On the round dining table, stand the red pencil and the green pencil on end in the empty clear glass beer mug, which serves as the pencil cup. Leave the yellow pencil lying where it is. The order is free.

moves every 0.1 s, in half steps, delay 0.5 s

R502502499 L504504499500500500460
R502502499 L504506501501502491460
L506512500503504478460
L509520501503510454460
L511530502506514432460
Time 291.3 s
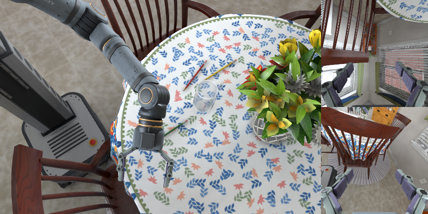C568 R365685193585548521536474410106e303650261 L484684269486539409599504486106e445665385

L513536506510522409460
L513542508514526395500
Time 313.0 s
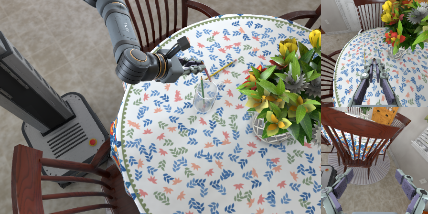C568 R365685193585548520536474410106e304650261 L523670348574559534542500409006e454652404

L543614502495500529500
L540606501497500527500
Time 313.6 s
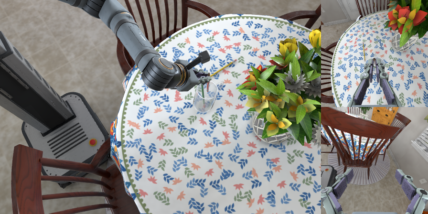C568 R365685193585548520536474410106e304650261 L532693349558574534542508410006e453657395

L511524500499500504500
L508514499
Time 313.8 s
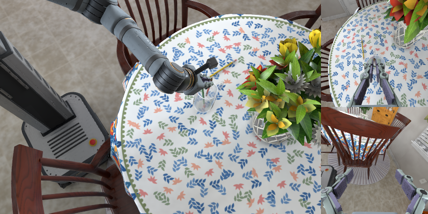C568 R365685193585548520536474410106e303650261 L535701349552579533541511410006e453658391

hold
hold
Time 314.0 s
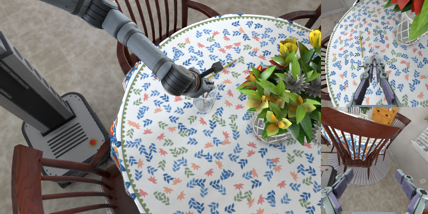C568 R365685193585548520536474410106e303650261 L536706349548581532541512410006e454658389

hold
L504504499501500502516
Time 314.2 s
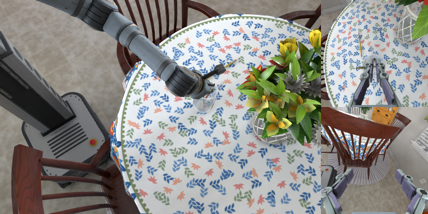C568 R365685193585548520536474410106e303650261 L537708350547582532541512410006e454658388

hold
L504502499
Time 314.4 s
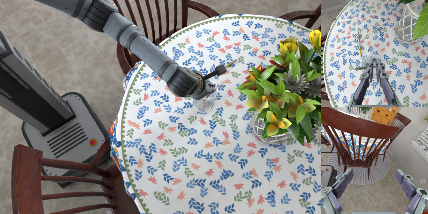C568 R365685193585548520536474410106e303650261 L537709350547582532541512410006e454658387

L504502499500500500500
hold
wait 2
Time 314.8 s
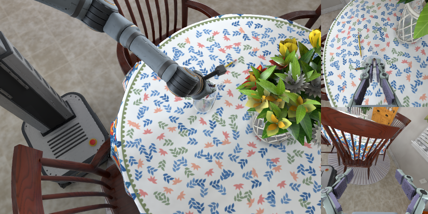C568 R365685193585548520536474410106e304650261 L537709350547582532541512410006e454658387

hold
hold
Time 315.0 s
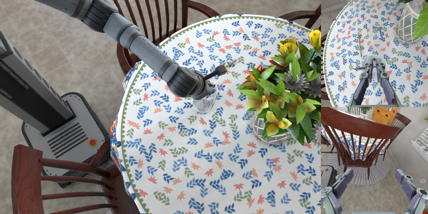C568 R365685193585548520536474410106e304650261 L537709350546583532541513410013e454658387

hold
L504500499
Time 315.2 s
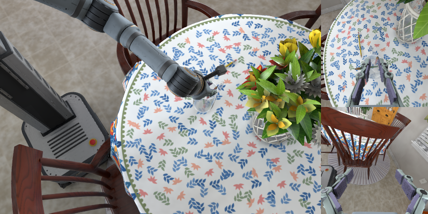C568 R365685193585548520536474410106e304650261 L537709350546582532541512410022e454658387

L506486498
L507470495
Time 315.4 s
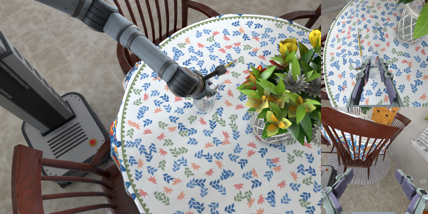C568 R365685193585548520536474410106e304650261 L537709350547582532541512410022e454658387

L509450495
L510438492
L510436492
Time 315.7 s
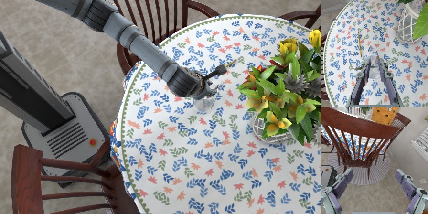C568 R365685193585548520536474410106e304650261 L537709350547582532541512410022e454658387

L508448493
L507468495
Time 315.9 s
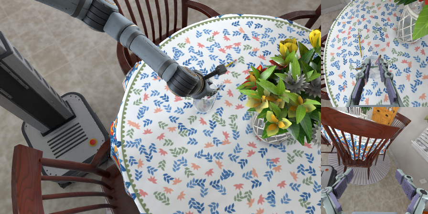C568 R365685193585548520536474410106e304650261 L537708350546582532541512410022e454658387

hold
hold
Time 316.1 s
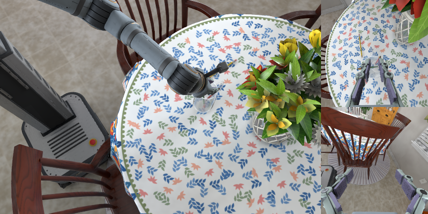C568 R365685193585548520536474410106e304650261 L538703349547582532541512410022e455657388

hold
hold
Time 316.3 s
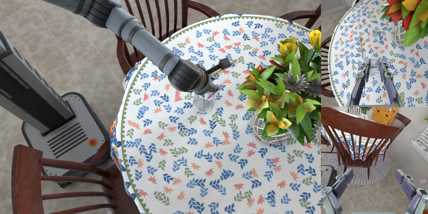C568 R365685193585548520536474410106e304650261 L538696348547582532541512409022e457654388

L499498496504502494540
L493490492508502487540
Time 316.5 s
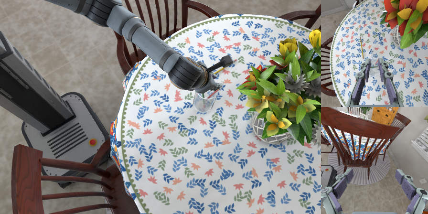C568 R365685193585548520536474410106e304650261 L538695348547582532541512409022e458654388

L480478486512504473540
L468466482513504464540
L446456472511504460540
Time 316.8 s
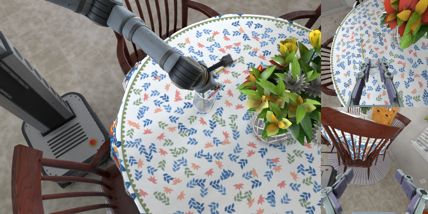C568 R365685193585548520536474410106e304650261 L539694348546582532541512410022e458654388

L430448465507502459540
L420450460499502468538
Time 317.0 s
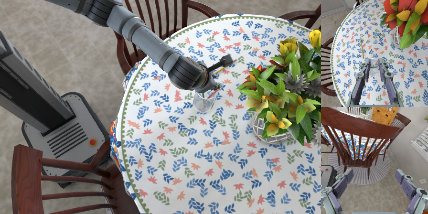C568 R365685193585548520536474410106e304650261 L538694348548582533540513409025e458654388

L421454462494500477500
L436464469492498484500
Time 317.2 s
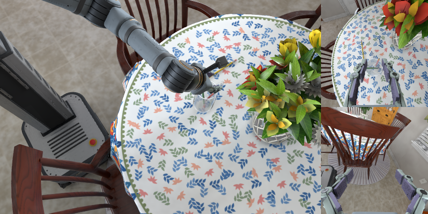C568 R365685193585548520536474410106e304650261 L536691346557575535540512409055e455657389

L454476478494498489500
L476488487495498493500
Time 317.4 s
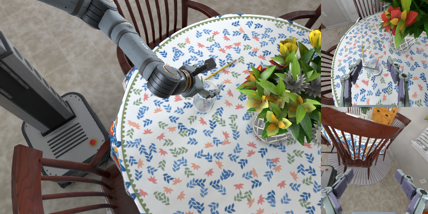C568 R365685193585548520536474410106e304650261 L530687344565567536540510409082e450661390

L492496494
hold
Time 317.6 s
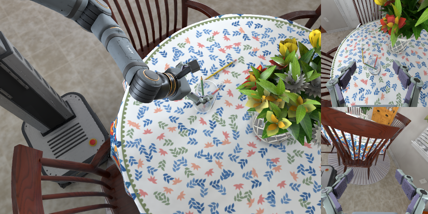C568 R365685193585548521536474410106e304650261 L525683341570562535540506409102e448663390

hold
hold
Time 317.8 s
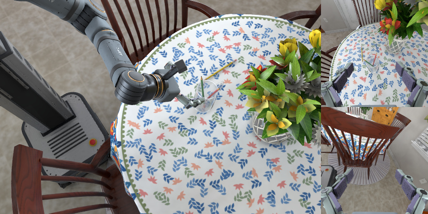C568 R365685193585548521536474410106e304650261 L519680339572560534541502409106e444665389

hold
hold
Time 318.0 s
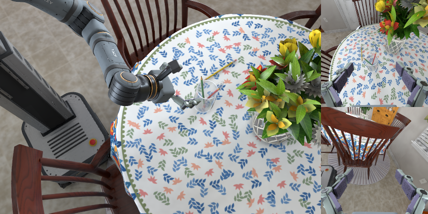C568 R365685193585548520536474410106e304650261 L517679338573559533541500409106e442667388

L502502499
hold
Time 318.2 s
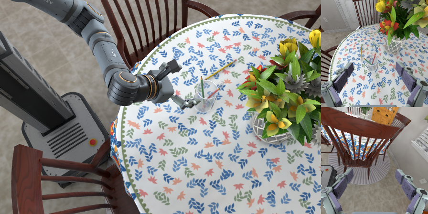C568 R365685193585548520536474410106e304650261 L517678338574559533541500409106e441667388

hold
hold
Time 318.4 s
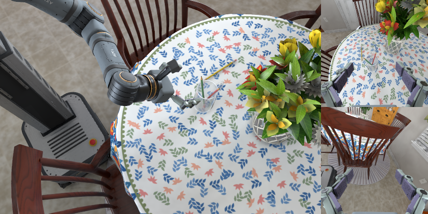C568 R365685193585548520536474410106e304650261 L517678338574559533542500409106e441667388

hold
hold
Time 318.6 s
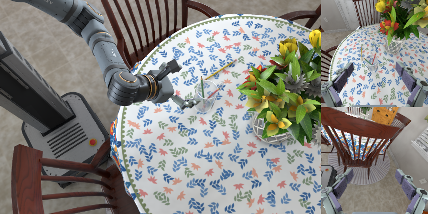C568 R365685193585548520536474410106e304650261 L517678338573559534542500409106e441667388

hold
hold
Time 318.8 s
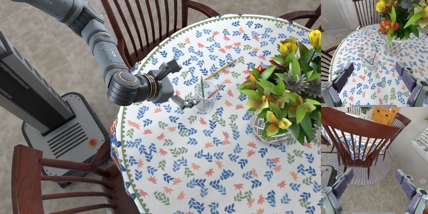C568 R365685193585548520536474410106e304650261 L517678338574559534542500409106e441667388

done
